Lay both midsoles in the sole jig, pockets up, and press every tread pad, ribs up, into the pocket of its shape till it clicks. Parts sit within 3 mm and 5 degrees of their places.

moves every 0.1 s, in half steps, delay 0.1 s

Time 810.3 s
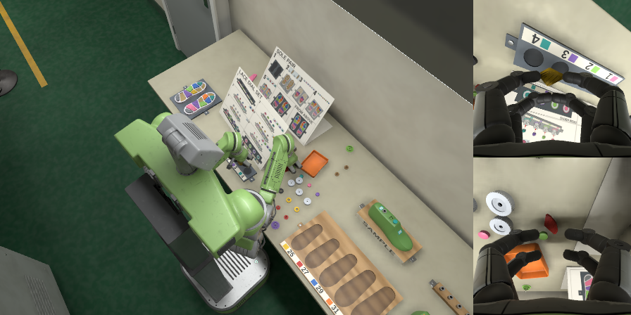C562 R531897446516598512439500579034t518475631i518525631m482525630r482475631e494855369 L474889450510598517413500550029t518522631i518476631m482494630r482506630e407864411

hold
hold
R500512497501502498500t500504500i500495500m500496500r500504500
R501526498m500495500r500505500
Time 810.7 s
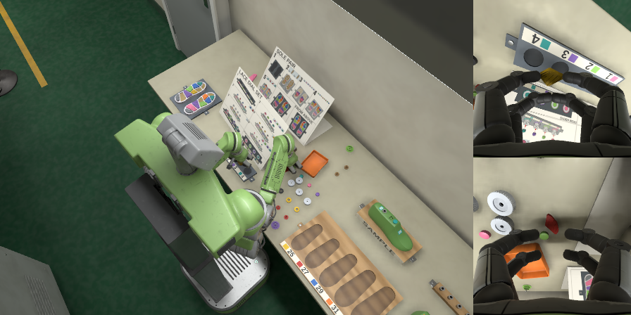C562 R532898446516598512439500579032t518476631i518524631m482524630r482476631e494855369 L474889450510598517413500550029t518522631i518476631m482494630r482506630e407864411

R501530498500502500500t500504500i500495500m500495500r500505500
R501524498t500503500i500495500m500495500r500505500
R500516497i500495500m500495500r500505500
R498506499t500503499i500495500m500495500r500505500
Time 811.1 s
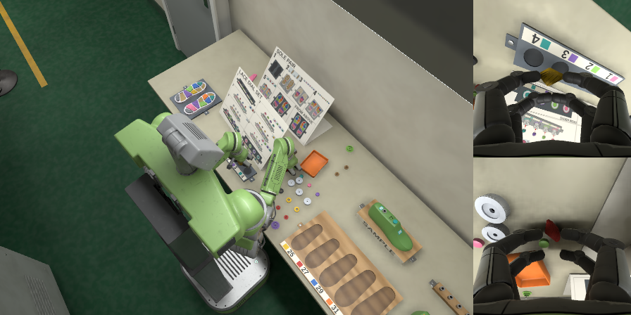C562 R532903446516598512440500580022t518480631i518519631m482518630r482481631e494857368 L474889450510598517413500550029t518522631i518476631m482494630r482506630e407864411

R498502499t500503499i500495500m500495500r500505500
R498500499t500504500i500495500m500495500r500505500
Rt500499500i500499500m500495500r500505500
Ri500500499m500495500r500505500
